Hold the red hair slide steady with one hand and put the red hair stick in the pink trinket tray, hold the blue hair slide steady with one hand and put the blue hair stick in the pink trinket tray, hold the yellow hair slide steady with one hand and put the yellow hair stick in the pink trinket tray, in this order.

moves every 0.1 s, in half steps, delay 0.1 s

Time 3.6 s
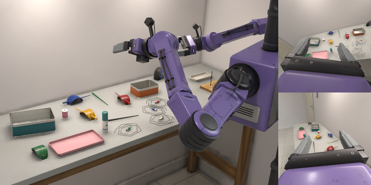C524 R536648702402512484482476595094e669620726 L493622606442539571581538545094e547639495

hold
B504500502
B514500507
B528500514
B542501520
B552501526
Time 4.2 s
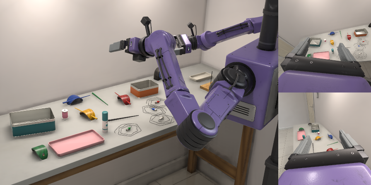C524 R524647705403511481478475594094e656620734 L485621607439539569579538548094e542639499

B558501528
R497500499 L497502499 B560502529
R501498497 B559502529
B554501526
B546501521
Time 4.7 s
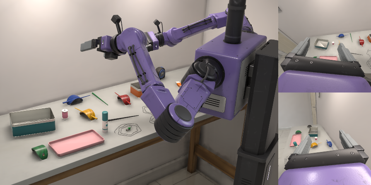C524 R490648711405512471469476592094e623620751 L460622609433540563574538555094e530639506

B535501517
L506496499 B521500510
hold
hold
R508496498
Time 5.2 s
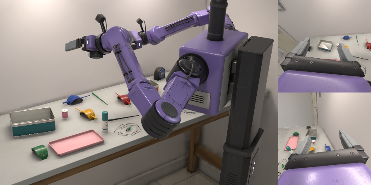C524 R475648712406512467465476591094e602620759 L450622610430540560572538559094e522639511

hold
hold
hold
hold
L504498498
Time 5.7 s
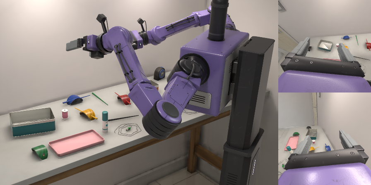C524 R475648712406512467465476591094e602620759 L450622610430540560572538559094e522639510

hold
hold
R496504502500504496469
R495508503500508491500
R490516507501516484500
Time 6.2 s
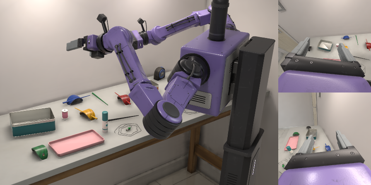C524 R475648712406513469466476591063e602617759 L450622610430540560572538559094e522639510

R488524512501520479500
R489520514503518483500e475440479
Re491486495
R499506507502506495500e503522507
Re509540514
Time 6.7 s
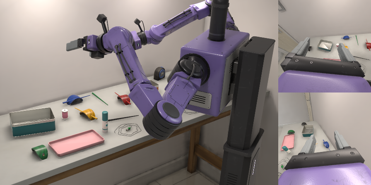C524 R473651714405522478473478594063e598608756 L450622609430539560572538559094e522639510

R502502504499502498500e511546515 L501500502500500500460
R496512506500510491500e495508503 L499506512499500498460
R492524511500520480500e475462485 L497516526498500496460
R490536516499528470500 L498530552498498490471
R490544520498532463500 L497546574496498486500
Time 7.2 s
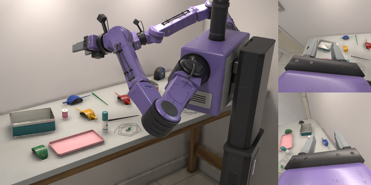C524 R472654715405528484478480595063e597612757 L450623612431541560572537558032e521638511

R491546524497536461500 L502562598494498483500
R494548525497536461500 L507574614493498481500
R498546523496536462500 L515580621493498481500
R499546522496536462500 L521586620493498479500
R502546519493536461500 L529588619493498479500
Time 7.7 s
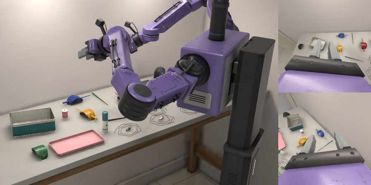C524 R471663719414552504496487599063e586594747 L451636632436551557575530558026e504630520

R504548518490536460500 L533592619493500479500
R505548515487534462500 L539592616493500479500
R507548514487534462500 L544594614493500479500e418486618
R510548513485534463500 L550596611492500477500e426500621
R511546510483534464500 L554598607490500478500
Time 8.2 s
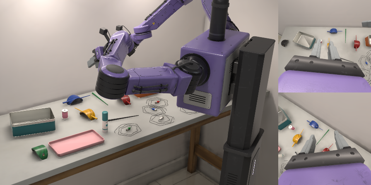C524 R472674723436575518519493598063e572582728 L459656658445564553579522557026e481623545

R515548508481534465500 L559598603490502478500
R516548506479532464500 L564598600491502480500
R518548505477530464500 L569600596492502477500
R520548504475530465500 L574602591492502477500
R523548502473530466500 L580602586490502478500
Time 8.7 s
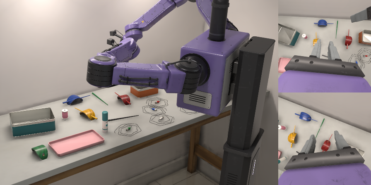C524 R474682725458589518538499593063e566585728 L470674676454575549582514555026e474625566

R522548501472530469500 L585602582490504478500
R523546498470530470500 L590604575490504478500
R523546498470530470500 L592604570490504478500
R525544497469530471500 L590600560491504480500
R524544495468530473500 L585596549492504482500
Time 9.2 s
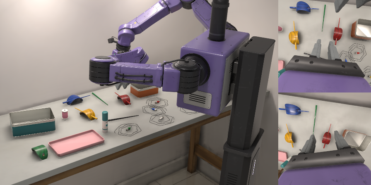C524 R479692725481598506557506582063e561595733 L487695691467584543585506553026e473633589

R526542494466528474500 L567582535492504484500
R524542491465528477500 L548566526496502486500
R525540488463528478500 L525542517
R525540486461528478500
R522538485462526480500
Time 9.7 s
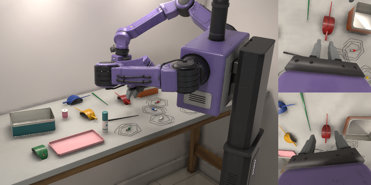C524 R484700723497599484573513567063e559605738 L498709698475588540586500552026e476642601

R520536486464524484500
R516530486470518488500
R509524487477514493500
R507516490485508496500
hold
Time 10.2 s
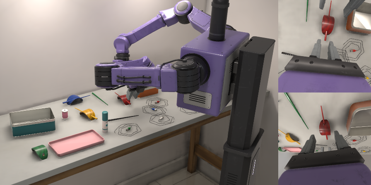C524 R487707720502593463583519552063e559616743 L498710698476588541586500552026e476643601

R501504497497502499500
hold
hold
hold
R502510495 L499510507
R505522487 L498522514498500501500
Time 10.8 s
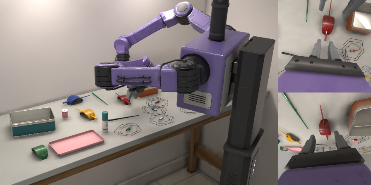C524 R487708720502592462584519551063e559616743 L498710698476588541586500552026e476643602

R506542480500498500500 L493540523498498501500
R506554475 L489552527e515536524
R504556476 L488554526
R504546480 L487544519500498500500
R502530486 L493528512
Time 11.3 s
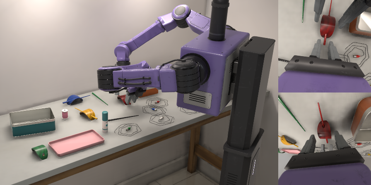C524 R488716716503592461584519551063e558620743 L496718703475589539585500552026e479647605

hold
hold
R500500500500500500475
hold
hold
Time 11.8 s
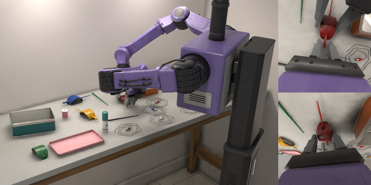C524 R488719715503592461584519552045e557622742 L496721704475589539585500553026e480650607

hold
L500500500500500500474
R500500500500500500492
hold
hold
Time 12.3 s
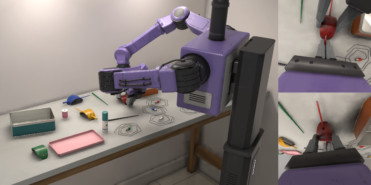C524 R488719715503592461584519552045e557622742 L496721704475589539585500553007e480650607

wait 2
L507498488
L515498475
L525498460
L533498447
L540496439496500497500
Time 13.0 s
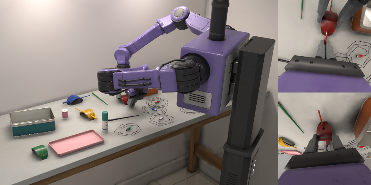C524 R488719715503592461584519552045e557622742 L499720698475588540585500553007e478649603

L540492435491500495500
L541484437485500492500
L538476440481500487500
L539476438482500489500
L540478435
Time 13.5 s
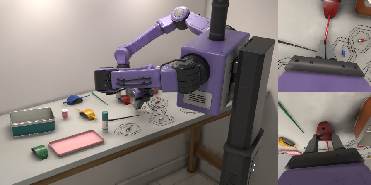C524 R488719715503592461584519552045e557622742 L506718687479592533585500553007e476646599

L544480433
L542478434
L535468446506500504500
L524456462515500508500
L514454478518500511500
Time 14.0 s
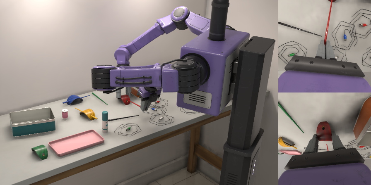C524 R488719715503592461584519552045e557622742 L514713675480593531585500553007e474642594

L508458489516500510500
L505474496
L502486499506500504500
hold
hold
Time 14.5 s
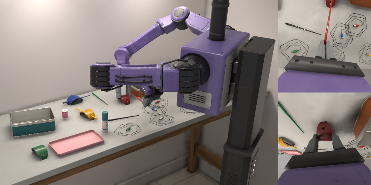C524 R488719715503592461584519552045e557622742 L515706673475589539585500553007e473639591

hold
hold
L489492496500504500500
L477484493500510500500
L456470485500520500500
L435460475500528500500
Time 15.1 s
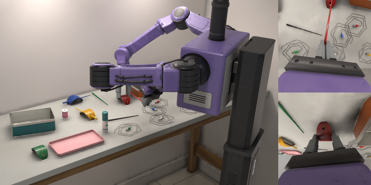C524 R488719715503592461584519552045e557622742 L514705672476588540586500551007e473638588

L417454464500538500500
L405452456500544500500e513476357
Re499498498 L395452450500546500500e524478358
L392456444500548500500
L390460439500548500500
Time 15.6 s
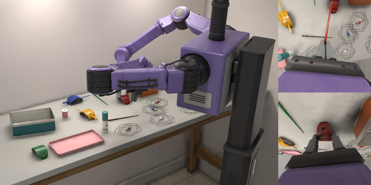C524 R488719715503592461584519551045e556622742 L495696665488589545597500525007e475632560

L391466436502548499500
L391472432502548499500
L392478429502550499500
L395484426500550500500
L396490423500550500500
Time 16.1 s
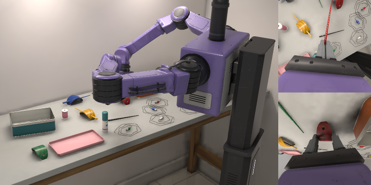C524 R488719715503592461584519551045e556622742 L476691653502589546600500495007e481630545

L397498420500550500500
L399504417500550500500
L400512414500550500500
L403518411500550500500
L405526410500550500500
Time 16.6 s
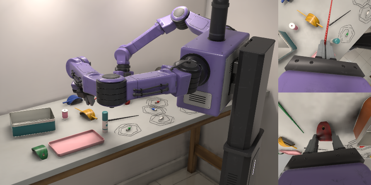C524 R488719715503592461584519552045e556622742 L455690637518589543593500462007e484630540

L409534408500550500500
L415544407500550500500
L421552407500550500500e477518540
L431558413499546503500
L444562422499542503500
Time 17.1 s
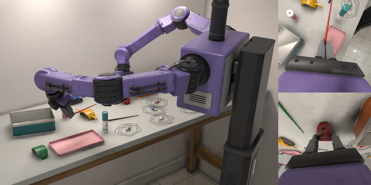C524 R488719715503592462584519552045e556622742 L436697619532588535575499433007e481631546

L462556443498534501500
L475546461498524501500
L488530479498514501500
L495516489
hold
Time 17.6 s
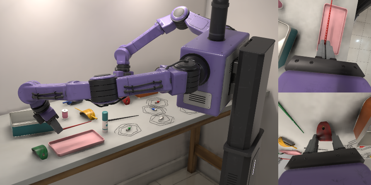C524 R488719715503592461584519552045e556622742 L428707608538588527558499419007e477635553

hold
hold
hold
L497510499
L492524497
L489544496500502500500
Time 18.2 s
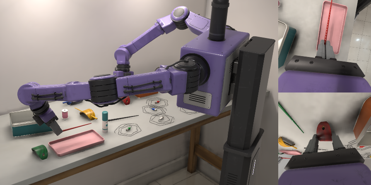C524 R488719715503592461584519552045e556622742 L428709607538589526558499418007e477636554

L489558494
L491558495
L495548498
L497530499501500502500
L500516500501500502515
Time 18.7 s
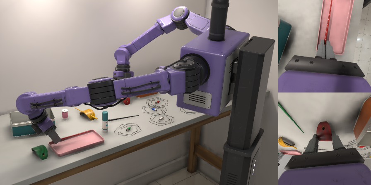C524 R488719715503592461584519552045e556622742 L426718606539588526557499418007e476640558

L500506500501500502507
hold
hold
hold
hold
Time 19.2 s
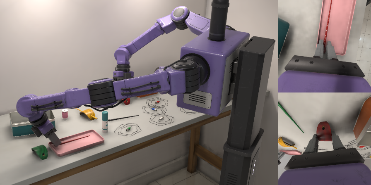C524 R488719715503592461584519552045e556622742 L426720606538589526557500418014e476641558

hold
R500500500500500500518 L500486500
R500498500 L500468500
R500486504 L500442500
R500470509 L500420500
R506446508 L500404500
R516428501 L501400502
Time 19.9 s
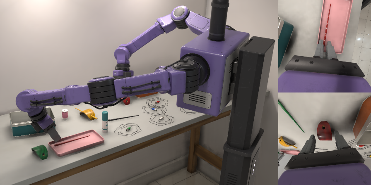C524 R488716716503592461584519551063e558620742 L426711606538589526557500418014e476636555

R543420484 L503414501
R573424468e565426521 L503434501
R599434456 L502460499
R612446452
R612458452
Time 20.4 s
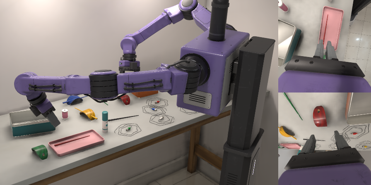C524 R499702711502592462584519551063e571606747 L426697606538589526557500418014e477631553

R604468458
R584478467
R561486476
R539494484
R521498493499498498500
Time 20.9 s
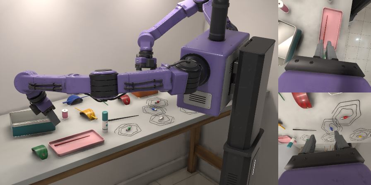C524 R517696704502592462584519551063e583600749 L426696606538589526557500418014e477631553

hold
hold
R500500500
hold
B501500500
B509500497
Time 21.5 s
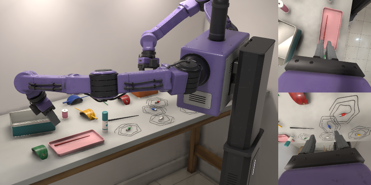C524 R518696703503592461583519552063e583600749 L426696606538589526557500418014e477631553

B523500493
L495502504499500498500 B538500491
B549500491
B554500488
L498502501 B552500487
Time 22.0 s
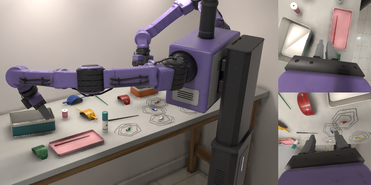C524 R506696715501592461585519549063e571600760 L410696622539589525554500416014e456631568

B545500488
B533500490
B517500494
hold
hold
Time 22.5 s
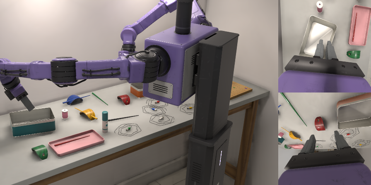C524 R493697727501592461587519546063e561600768 L393697637541588523551499414014e442631579

hold
hold
R497502504
hold
hold
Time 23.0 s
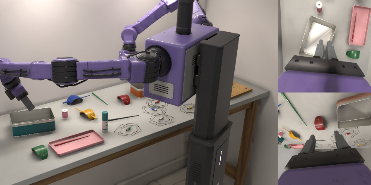C524 R494696726500592461587519546063e562600767 L394697636540588523551500414014e442631579

hold
hold
hold
hold
hold
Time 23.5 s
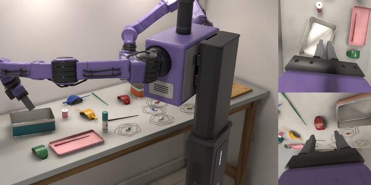C524 R494696726500592461587519546063e562600767 L394696636540588523551500414014e442631579

R496500497503496501500 L502500504500494500507
R490502498507490501500 L503500507498488501500
R479504497512480501500 L505500515497478504500
R469504495517472503500 L506502522495470504500
R461504492520464504500 L506502528494462505500
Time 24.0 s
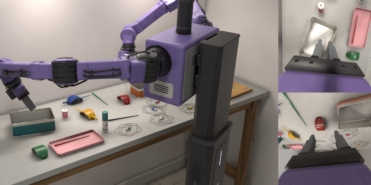C524 R493697726502593464585518550063e559600766 L395697637539589525555499417021e442631578

R455506493523460507500 L507502530491454504500
R452506492524458509500 L509502533491452504500
R450506492523456511500 L509502533491450504500
R449506491523456511500 L512502534491450504500
R447506491522456514500 L511502532491450504500
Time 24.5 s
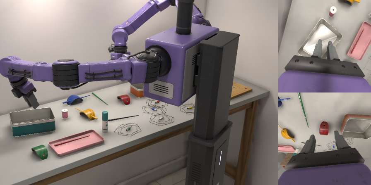C524 R483698725505598481565511576063e544597758 L396697644526592530580497440021e444631573

R447506491520456515500 L511502532490450502500
R447506491519456518500 L511502532490450502500
R447506491519456518500 L511502532492448502500
R447506490517456518500 L511502532491448500500
R447504490516454521500 L511502532491448500500
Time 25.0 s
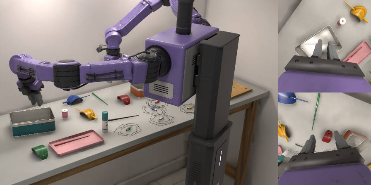C524 R473699723499600495541505591063e537596753 L398698650515594530594495467021e445631571

R446504488516454521500e474496472 L513502532490450498500
R446504488515454522500e477498473 L513502532490450498500
R446504488513456523500e479500479 L513502532490450498500
R448506487510456522500e482506486 L513502532489450496500
R448506487508456523500e485508492 L513502532491450495500
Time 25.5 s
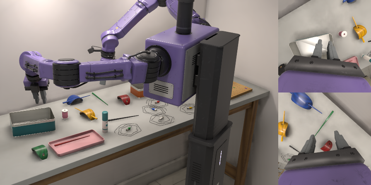C524 R462700721486599503510498599063e532596747 L401698656506596527600493502021e444630573

R447506485507454523500 L513504532491450495500
R447506485507454523500 L514504531491450495500
R449506484505454524500 L514502531491450495500
R449506484503454525500 L514502531492450493500
R450508483501456526500 L514502531492450493500
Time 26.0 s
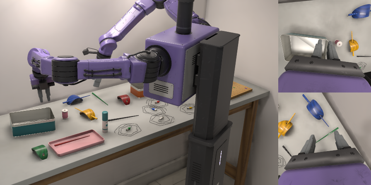C524 R452701718470595502479492597063e529599746 L403699662500598522593491537021e442629578

R450508483501456526500 L514502531492450493500
R451510481500454524500 L514502531494450492500
R453512480498454523500 L514502531494450492500e492506530
R458516482497456521500 L514504531496450491500
R465518486496462520500 L515504533496450491500
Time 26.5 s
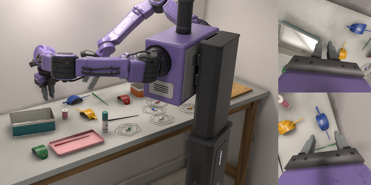C524 R442703715456589490452485586063e528605750 L406699668499599517574489567021e441628584

R473516489497470517500 L516504534496450491500
R481516491497478512500 L515502533498450490500
R489510494497486508500 L517504532498450490500
L517504532499450489500
L517504532499450489500
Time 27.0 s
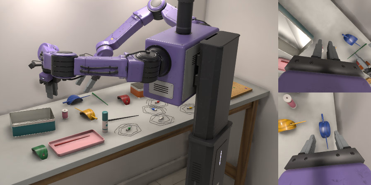C524 R436706712450584479437481575063e527614754 L409700675500599514545487588021e439630590

L515504533499450489500
L515504533499450489500
L516504534502450490500
L516506534502450490500
L515506533504450489500
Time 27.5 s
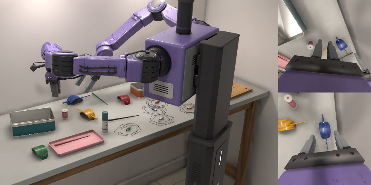C524 R436707712450583478436481574063e528615754 L413701682503599515508485599021e439631596

L514506535504450489500
L514508535505450491500
L514510535505450491500
L513510533507450492500
L513510532507450492500
